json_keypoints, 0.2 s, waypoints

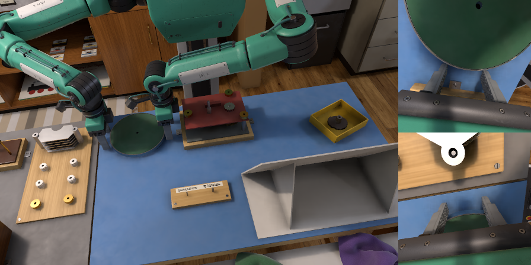R 449 -350 14, 0 0 -100, -100 -3 0, 60. L 444 -150 14, 1 0 -100, -100 -3 -1, 60. Base. Camera 1145 -76 784, -65 2 -76, 12 99 -7
{"right": {"points": [448.7, -349.3, 134.1, 488.8, -348.5, 14.0, 408.5, -350.6, 14.1]}, "left": {"points": [442.6, -149.4, 134.1, 403.5, -150.6, 13.7, 483.9, -148.6, 14.5]}, "base": [0.0, 0.0, 0.000]}

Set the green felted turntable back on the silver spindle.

{"right": {"points": [448.7, -339.8, 134.0, 487.9, -338.6, 13.8, 407.6, -340.2, 14.3]}, "left": {"points": [444.1, -162.3, 134.1, 404.1, -162.7, 14.0, 484.5, -160.7, 14.2]}, "base": [-0.2, 0.0, 0.000]}
